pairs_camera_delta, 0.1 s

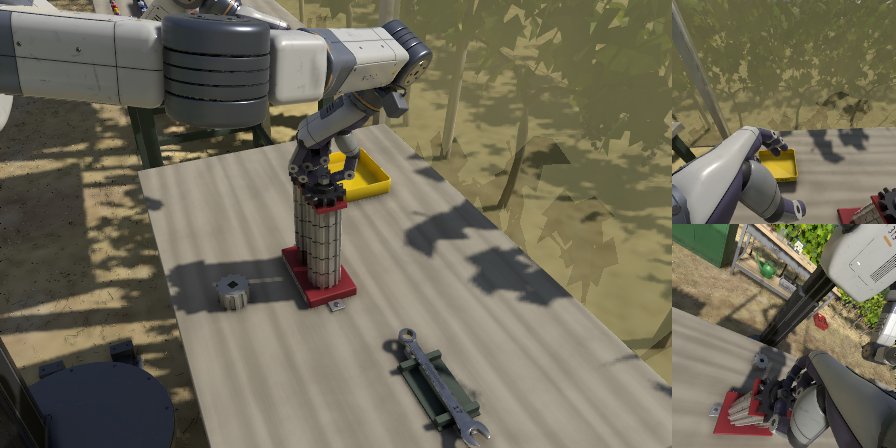R -19 -64 837, -1 79 61, -100 4 -6, 9, tips 19 30 107, 18 62 108, 6 45 63, -10 42 56, -22 41 51. L -94 -279 997, 35 93 14, -78 37 -50, 72, tips 15 -3 124, 24 -90 125, 6 -90 125, -10 -40 66, -21 -39 60. Base. Camera 677, 1 -79 -61

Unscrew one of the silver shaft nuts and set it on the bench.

R: position x=+1 y=+0 z=+1 rotation rx=-0.4 ry=+13.0 rz=+10.0 grip=+7 thumb thumb_x=+0 thumb_y=-4 thumb_z=+1 index index_x=-1 index_y=+5 index_z=-1 middle middle_x=+0 middle_y=-1 middle_z=+6 ring ring_x=+0 ring_y=-1 ring_z=+4 little little_x=+1 little_y=-2 little_z=+4 | L: position x=+0 y=+0 z=+0 thumb thumb_x=+0 thumb_y=+0 thumb_z=+0 index index_x=+0 index_y=+0 index_z=+0 middle middle_x=+0 middle_y=+1 middle_z=+0 ring ring_x=+0 ring_y=+0 ring_z=-1 little little_x=+0 little_y=+0 little_z=+0 | base forward=+0 left=+0 turn_left=+0.0
